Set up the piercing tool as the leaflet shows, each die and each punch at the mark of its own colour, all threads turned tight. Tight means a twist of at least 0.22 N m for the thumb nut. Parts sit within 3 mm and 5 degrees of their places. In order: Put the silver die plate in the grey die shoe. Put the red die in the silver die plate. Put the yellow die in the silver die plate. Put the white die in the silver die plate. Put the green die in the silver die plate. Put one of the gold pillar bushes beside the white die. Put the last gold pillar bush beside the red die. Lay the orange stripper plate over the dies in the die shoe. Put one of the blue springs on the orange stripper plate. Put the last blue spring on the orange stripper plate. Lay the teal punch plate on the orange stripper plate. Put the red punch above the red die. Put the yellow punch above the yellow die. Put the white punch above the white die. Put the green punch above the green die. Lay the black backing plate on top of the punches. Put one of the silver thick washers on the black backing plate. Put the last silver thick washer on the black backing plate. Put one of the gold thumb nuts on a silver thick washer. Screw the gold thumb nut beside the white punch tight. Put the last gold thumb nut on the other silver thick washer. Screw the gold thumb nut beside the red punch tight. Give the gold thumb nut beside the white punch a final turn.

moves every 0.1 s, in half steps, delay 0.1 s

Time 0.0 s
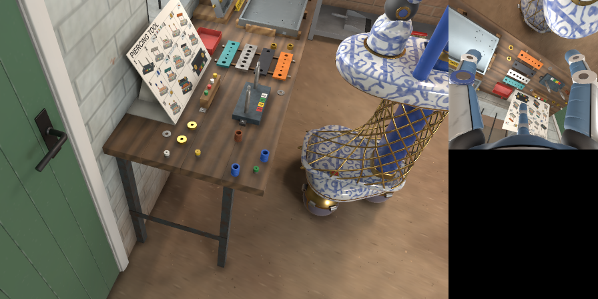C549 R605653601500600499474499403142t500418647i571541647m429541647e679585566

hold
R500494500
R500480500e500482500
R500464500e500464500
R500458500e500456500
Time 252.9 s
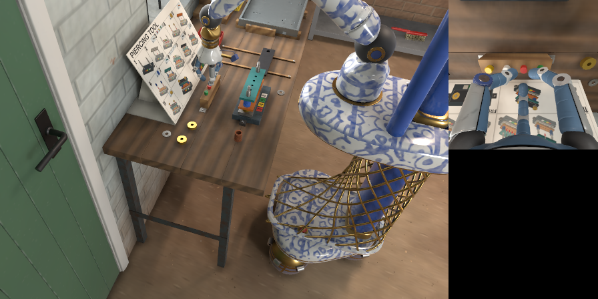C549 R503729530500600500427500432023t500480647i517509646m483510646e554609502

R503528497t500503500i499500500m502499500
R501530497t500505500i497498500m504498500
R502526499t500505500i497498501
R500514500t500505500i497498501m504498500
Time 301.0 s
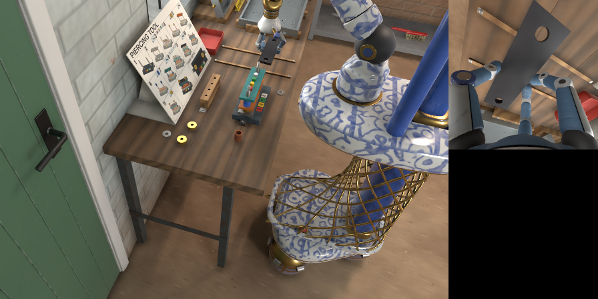C549 R561731585503600499405503530041t500452647i509515641m487515641e569608530

R500450496
R500440494
R496436486i495474490m504480493
R493436479
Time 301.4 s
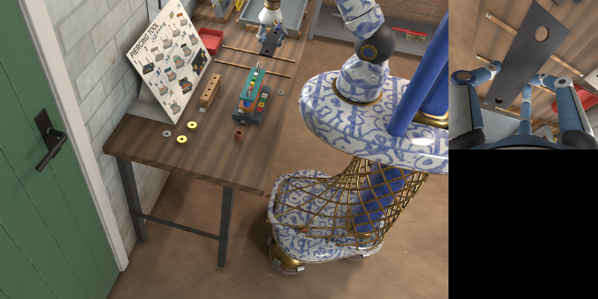C549 R560719583502600500405502531041t500452647i509515641m487515641e572601525

R491442469500498500500
R488448462
R484458452
R482468447i496474491m503480494e505476455
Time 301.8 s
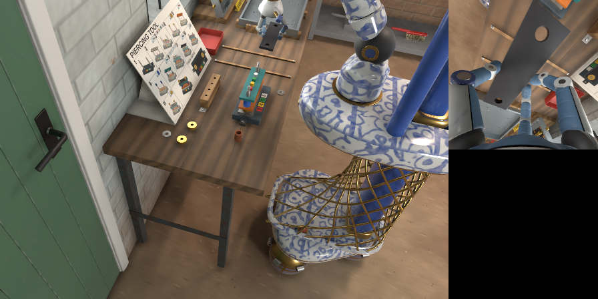C549 R558709576502600500405501530041t500452647i509515641m487515641e575594518

R480478443e503480455
R479484439e505482461
R479490439500498500500e506484463
R479494439i497473490m503480494e507488465
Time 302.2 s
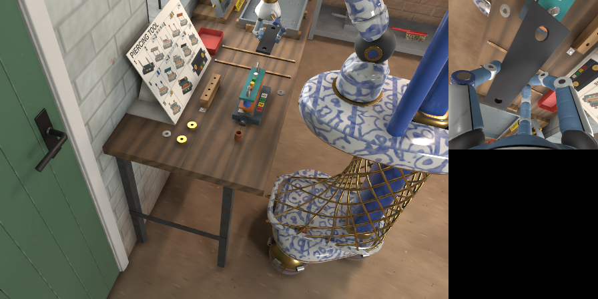C549 R553706563502600500405501530041t500452647i509515642m487515641e577589508

R479496439
R479496439
R481496439
R481496439
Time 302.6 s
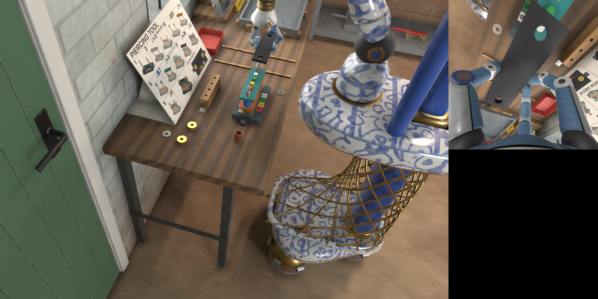C549 R549706550501600501404501529041t500451647i509515642m487514641e578587500

R479496439
R479496439498498501500i497474491m502480494
R479496439
R480496441500500500500
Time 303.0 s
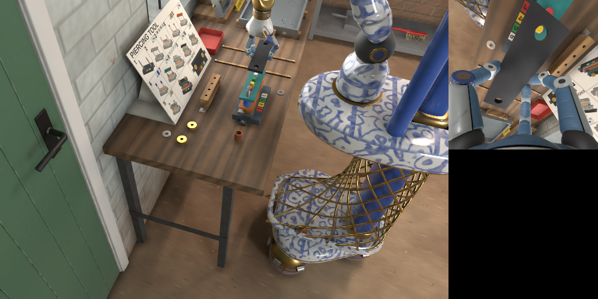C549 R544706536501600500404501528041t500451647i509514642m487514641e580585494

R480498441
R482502442
R487510460i497475491m501479494
R493518479e483510490
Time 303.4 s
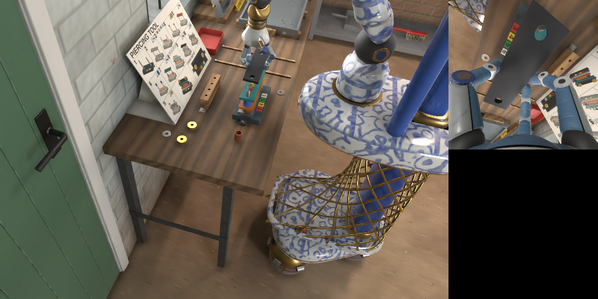C549 R539707524500600501404500528041t500451647i509514642m487514641e581584488

R497512493e487508495
Re496502500
hold
hold
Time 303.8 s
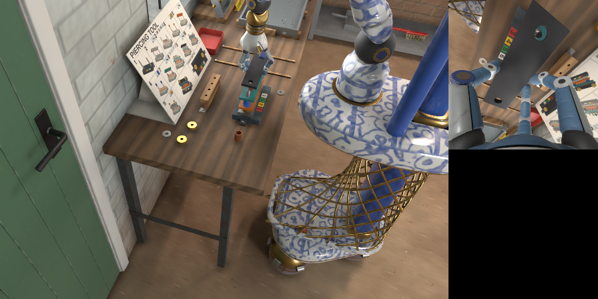C549 R539710522500600501404500529041t500451647i509514642m487514642e578585487

hold
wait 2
R498504501500498500500
R497514503
R497518503499500498500
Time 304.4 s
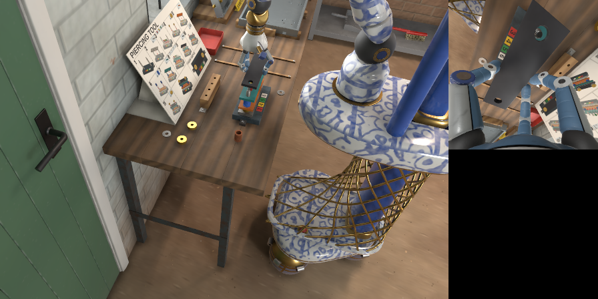C549 R538711523500600501404500528041t500451647i509514642m487514642e577586487

R501518502
R500516500
R500516500
R500516500
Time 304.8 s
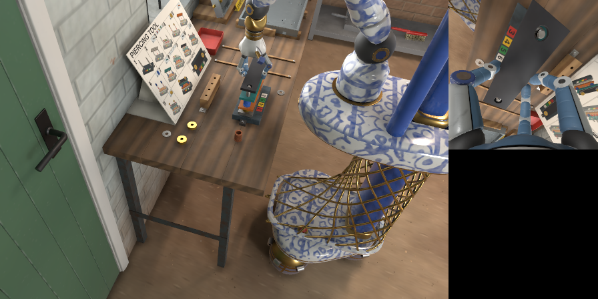C549 R538716523501600500404501528041t500451647i509514642m487514642e574588488

R502514499
R502506499
hold
hold
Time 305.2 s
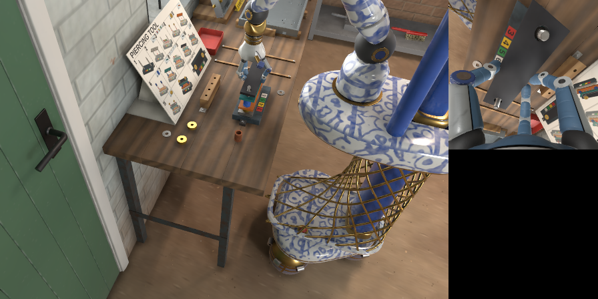C549 R538720523501600501404501528041t500451647i509514642m487514642e571590489

hold
hold
R500500500500500500500t500531494i497480494m501484496
Rt500516500i513488504m487491505
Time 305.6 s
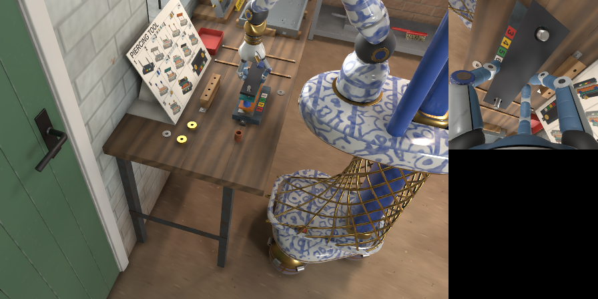C549 R538720523501600501404500528041t500451647i509514642m487514642e571590489

Rt500495504i536507510m467509510
Rt500477502i548520508m455523507
Rt500471499i543522502m455525500
Rt500477497i529518496m471519495
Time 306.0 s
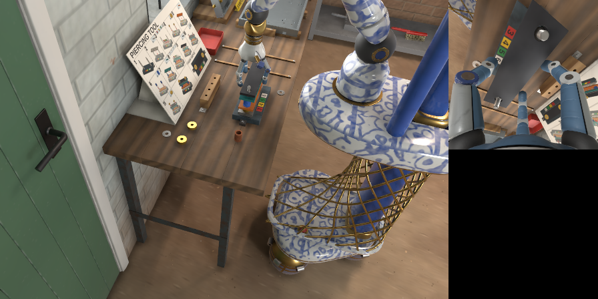C549 R538720523501600501404501528098t500436651i546526652m452527652e571590489

Rt500488497i519511495m484509495
Rt500495498
Rt500496499i506503498
hold
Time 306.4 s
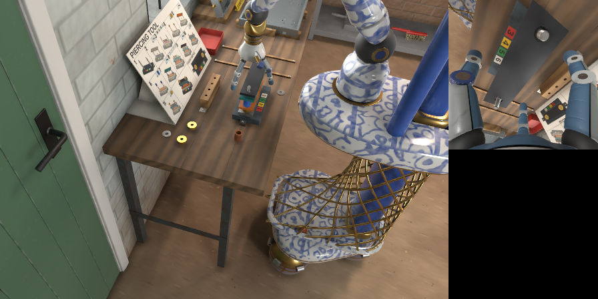C549 R538720523501600500404501528142t500419647i569540647m430541647e571590489

R500490500t500511500i496498500m505497500
R500472500t500513500i491495500m510494500
R503456501t500511499i490494499m510494500
R503446501t500507499i491495499m509494499
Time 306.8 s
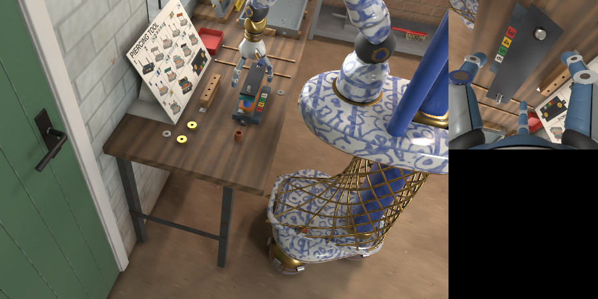C549 R538716523501600500404500528129t500428647i563537647m437536647e573588489

R509444505500498500500t500506500i491495500m510494500
R519450509500496500500t500506500i490494500m510494500
R533466517500496500500t500506500i490494500m511494500
R542484522500496500500t500507500i490494500m511494500
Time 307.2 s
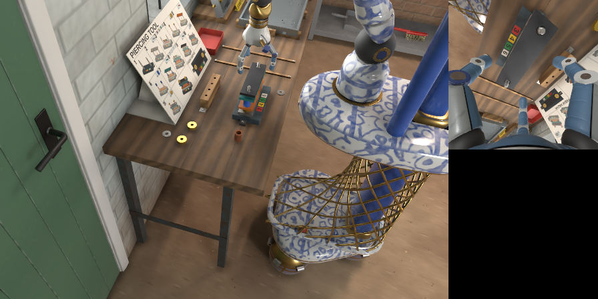C549 R541704524500600500403500526106t500436647i552530647m449529647e583583488

R548498526500494500500t500507500i490494500m511494500
R549506525t500508500i490494499m511494497
R549512525499496498500t500508500i490494495m510494493
R547516524499496498500t500509500i490494491m510494489
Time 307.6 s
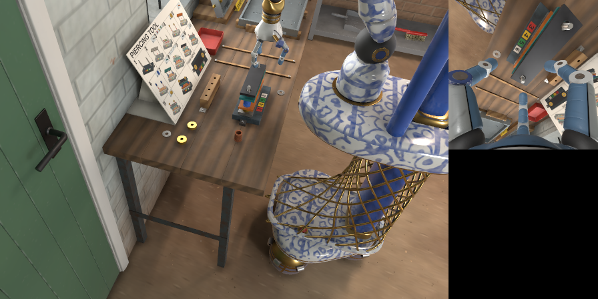C549 R552704529499600500403500523080t500445647i540523646m462522645e589580491

R545518525500496500500t500509500i489494488m510494489
R546522522502494499500t500511495i491495491m504498494
R543528521502494499500t500512491i497498495m503498497
R539534521500496500500t500512488i497498498m502499499
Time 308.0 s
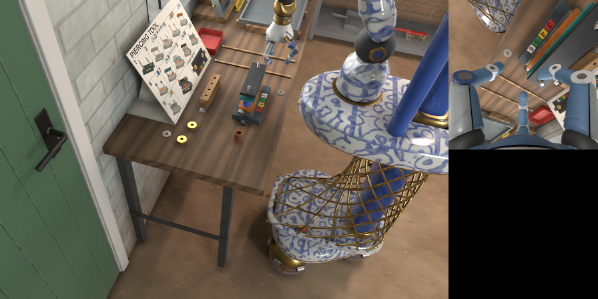C549 R562709534500600500402500519054t500458644i527516634m472516634e590580495

R536538519t500511491i499499499m499500500
R531542517500498500500t500508498i492496496m506497496
R525546513500496500500t500496503i499500500m501499500
R520548511t500498499m501500500
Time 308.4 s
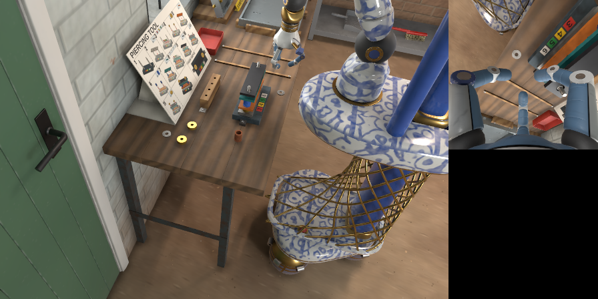C549 R570718538500600499401500516040t500471635i523513631m475514632e586582502

R517550510501498502500t500501496
R514552507t500503497i497498499m504498498
R510554504500498500500t500509496i488493493m512493493
R506554504t500500499i501500500m500499500
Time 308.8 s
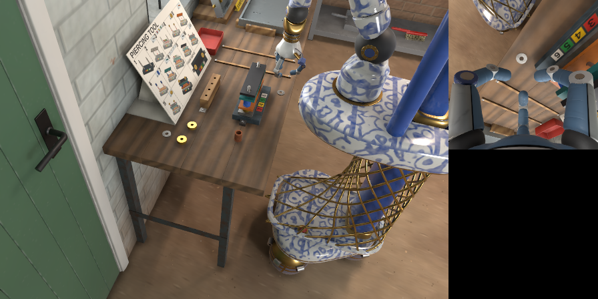C549 R574729540500600500401500515039t500470633i523513632m477513632e582588514

R502554504501498502500t500499500m496502502
R501554502m493504504
R501550502
R498542501
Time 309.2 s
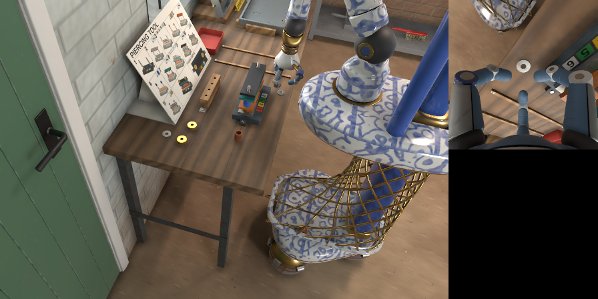C549 R574742541500600500401500513040t500471633i524514632m476514632e581597529

R497528499
hold
hold
hold
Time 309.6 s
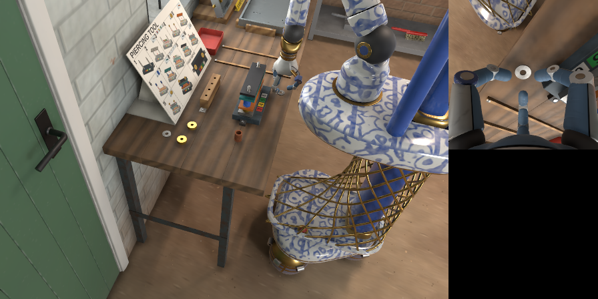C549 R574747540500600500401500513041t500471633i525514632m475514633e581603536

hold
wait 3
R502502499
R502508499
R501510497
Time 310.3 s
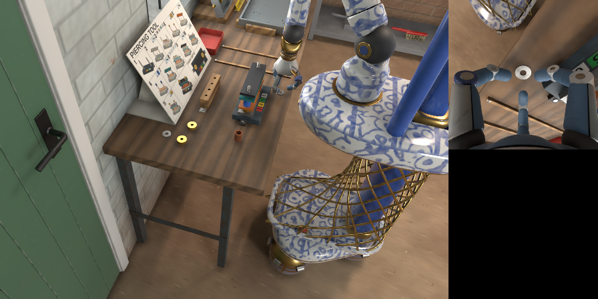C549 R574747540500600500401500513041t500471633i525514632m475514633e581603536

R503510497
R503510497
R501510497
R501510497
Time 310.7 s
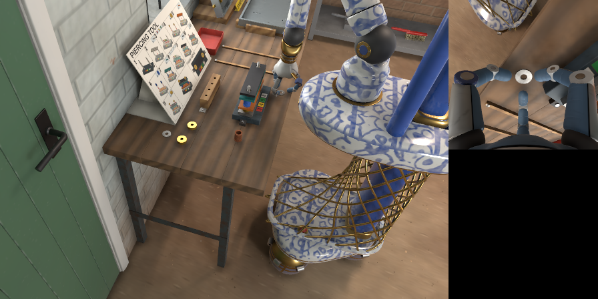C549 R575750540500600500401500513041t500471633i525514632m475514633e581605539

R502510499
R500508500
R498508501
R500508500
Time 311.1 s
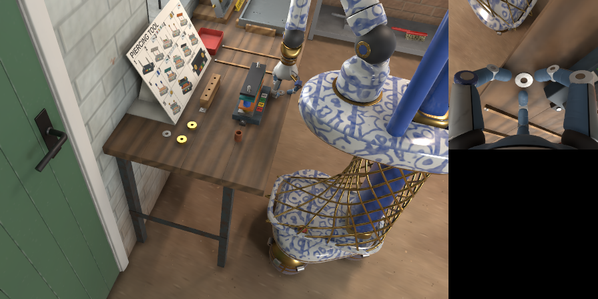C549 R575752540500600500401500513041t500471633i525514632m475514633e581607541

R500500500t500498501i499500500m501500500
Rt500504499i493496497m507496497
Rt500509496i488493493m512493493
Rt500511495i487492492m513492492
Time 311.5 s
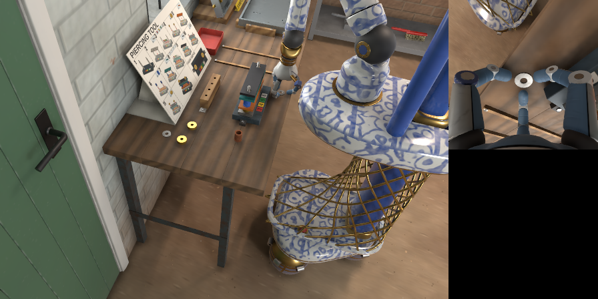C549 R575752540500600500401500513035t500472632i521512631m479512631e581608541

Ri492495495m508495495
Rt500504499i497498499m503498499
Rt500493505i510506508m490506508
Rt500497505i505503508m495503508
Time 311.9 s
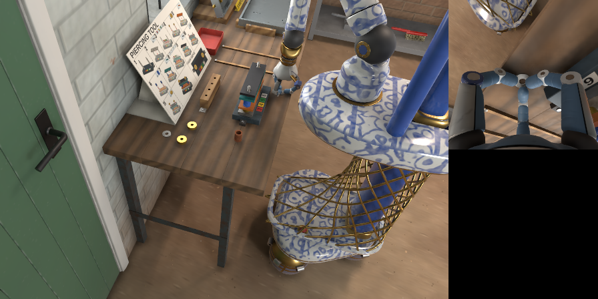C549 R575752540500600500401500513014t500482628i512507625m488507625e581608541

Rt500502504i501501506m499501506
hold
R500504500t500505501i497498501m503498501
R500502500t500504501i497498501m503498501
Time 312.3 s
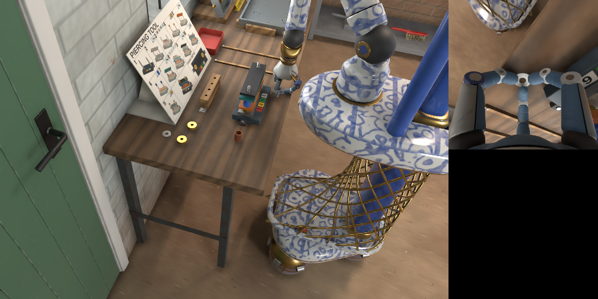C549 R575751540500600500401500513018t500482632i514509632m486508632e581607541

Rt500504501i497498501m503498501
Rt500503501i496498501m504498501
R500502500t500503501i496498501m504498501
Rt500504500i496498500m504498500
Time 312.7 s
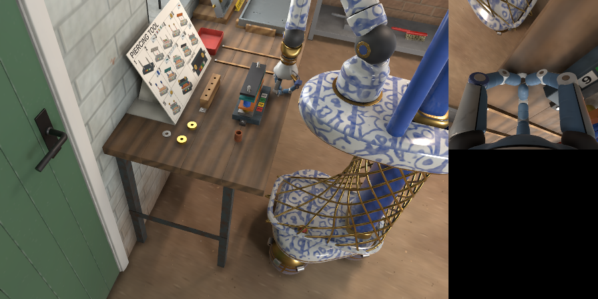C549 R575751540500600500401500513009t500487632i510506632m490506632e581607541

R500502500t500504500i496497500m504498500
Rt500504500i496497500m504498500
R500500500t500504501i496498501m504498501
Rt500504500
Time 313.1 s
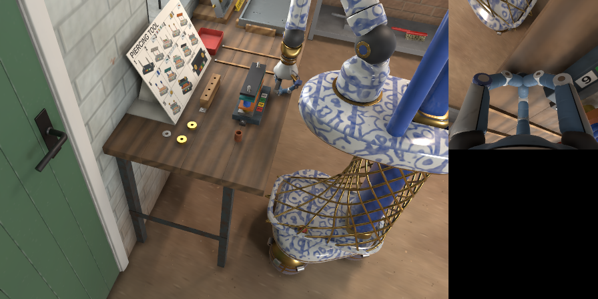C549 R575751540500600500401500513000t500491632i507504633m493504633e581607541

Rt500501499i498499498m502499498
Rt500504497i494497496m506497496
Rt500506495i491495493m509495493
Ri490495493
Rt500506496
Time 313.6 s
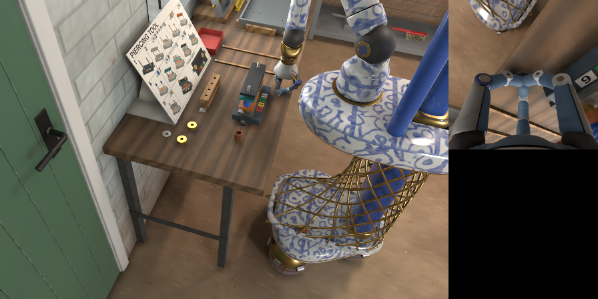C549 R575751540500600500401500513000t500493632i507503633m493504633e581607541

Rm509495494
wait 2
R500486500
R502468499
R502448499500498500500t500504497i493497495m507496495
R500432500500496500500t500502499i495498497m504498497
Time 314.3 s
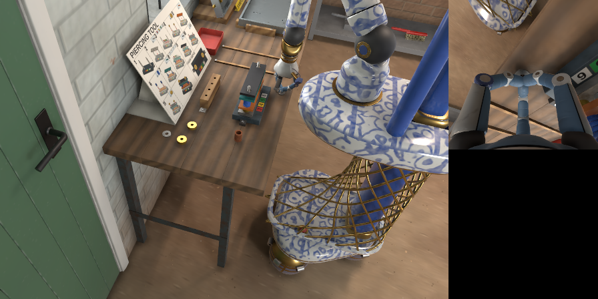C549 R575748539500600500401500513000t500493632i507503633m494503633e582603537

R497414499499494498500i495499497
R493402499499492498500
R474402500499486498500
R453410502501482497500
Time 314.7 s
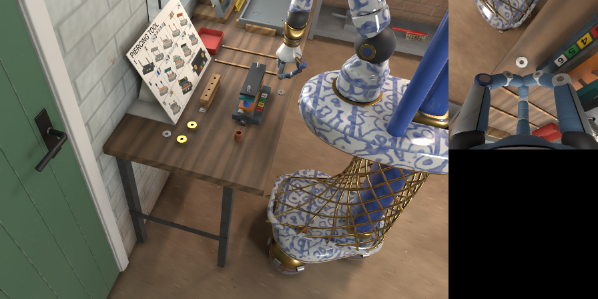C549 R574729539499600500400499509000t500492633i507503633m493504633e583589516

R430426503501476497500t500502498
R415442505500472500500i496499497
R412458507500474500500e483504475
R420470505500476500500e473510483
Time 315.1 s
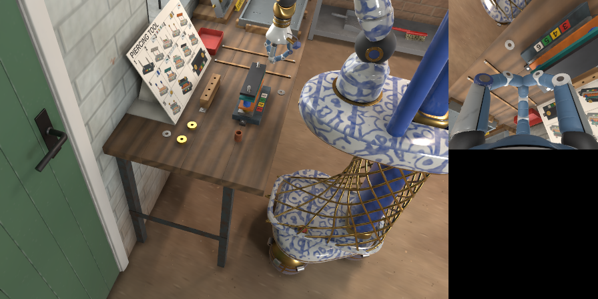C549 R560712540499600500400499492000t500492633i507503633m493504633e586583501

R444492502500482500500e474512496
R470512502500490500500e477512507
R486512502
hold
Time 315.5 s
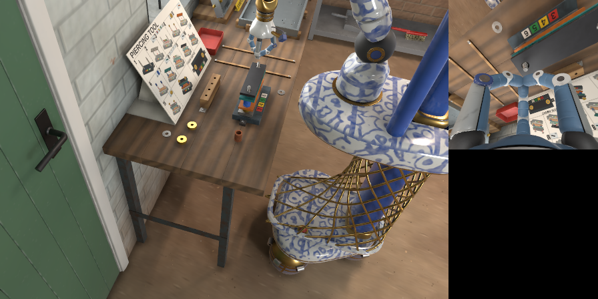C549 R547710541500600499402500478000t500492632i507503633m494504633e580585500

R500500500
hold
hold
hold
hold
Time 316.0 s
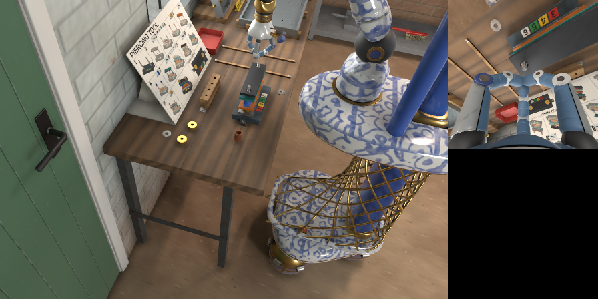C549 R546711541500600499402500478000t500492632i507503633m494504633e579586500

R506486500t500500499i498500498m502499498
R517476499t500491501i506505500m494504500
R538492497t500482502i516510500m485509500
R553520497t500480501i518511500m482510500
